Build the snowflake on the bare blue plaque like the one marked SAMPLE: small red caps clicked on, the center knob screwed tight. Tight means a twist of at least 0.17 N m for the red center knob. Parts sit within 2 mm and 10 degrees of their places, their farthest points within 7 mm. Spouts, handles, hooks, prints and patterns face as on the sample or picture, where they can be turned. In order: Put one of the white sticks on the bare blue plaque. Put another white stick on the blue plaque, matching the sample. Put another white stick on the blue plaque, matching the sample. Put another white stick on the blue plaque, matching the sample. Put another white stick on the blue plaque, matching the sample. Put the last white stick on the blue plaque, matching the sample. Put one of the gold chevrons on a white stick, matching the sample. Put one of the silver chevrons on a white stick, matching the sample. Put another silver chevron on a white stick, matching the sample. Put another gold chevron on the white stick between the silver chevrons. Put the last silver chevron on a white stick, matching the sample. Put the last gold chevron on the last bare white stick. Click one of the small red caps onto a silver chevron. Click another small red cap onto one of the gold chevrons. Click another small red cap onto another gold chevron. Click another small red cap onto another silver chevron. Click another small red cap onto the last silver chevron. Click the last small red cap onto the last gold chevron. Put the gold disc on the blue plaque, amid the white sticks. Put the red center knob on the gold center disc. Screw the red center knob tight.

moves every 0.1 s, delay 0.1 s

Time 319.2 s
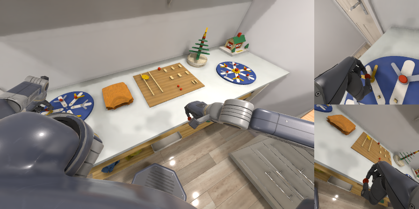C552 R538611316500600500466500594005t518532607i518560608m506546563r490543556l478542551e619552260 L326636345500600500597500526005t517468607i518440608m507455563r490457556l478458551e379560281 E520553

hold
hold
Lt500498498i501505498
L501499499t500499498i501504498m500500502r500501501l501501501
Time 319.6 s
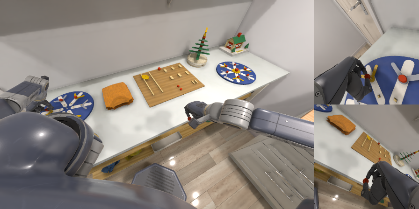C552 R538611316500600500466500594005t518532607i518560608m506546563r490543556l478542551e619552260 L327635345500600500597500526005t516468607i518440608m507455563r490457556l478458551e379560281 E520553

Lm500501503r500501503l501501502
Lm500501503r500501503l501501502
L501499499t500499499m500501502l500501502
L501500500
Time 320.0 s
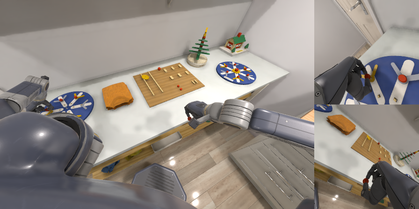C552 R538611316500600500466500594005t518532607i518560608m506546563r490543556l478542551e619552260 L327635345500600500597500526005t517468606i518440608m507456566r490458559l479459553e379560281 E520553

L501502500
L501503500
L501504499
L501504499m500500501r500501501
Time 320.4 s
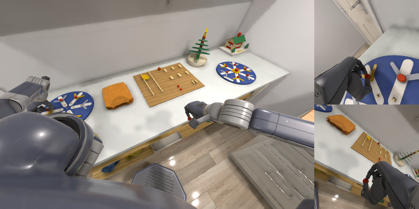C552 R538611316500600500466500594005t518532607i518560608m506546563r490543556l478542551e619552260 L327637346500600500597500525005t517468606i518440608m507456567r490458559l478460554e380561282 E520553

L500504499
L500503499
L501503499
hold
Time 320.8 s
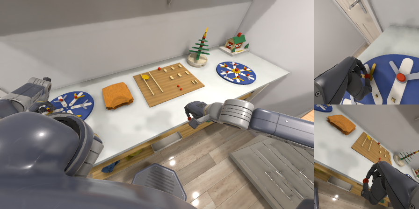C552 R538611316500600500466500594005t518532607i518560608m506546563r490543556l478542551e619552260 L327639346500600500597500525005t517468606i518440608m507456567r490459560l478460554e380562282 E520553

L501500499
hold
hold
Lt500497498i501506497
L501500499t501494497i502509495m500499499r500499499l501499499
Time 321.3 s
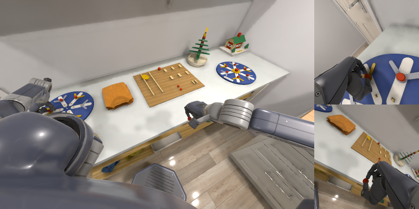C552 R538611316500600500466500594005t518532607i518560608m506546563r490543556l478542551e619552260 L327639346500600500597500526005t517468606i518440608m507456567r490459560l478460554e380562282 E520553

L501503499t501493497i502510495m500499498r500499498l501499498
L501505499m500500497r500499497
L501507499t500491496i501511494m500500497l500499498
L501510500t500490495i502513493r499499498
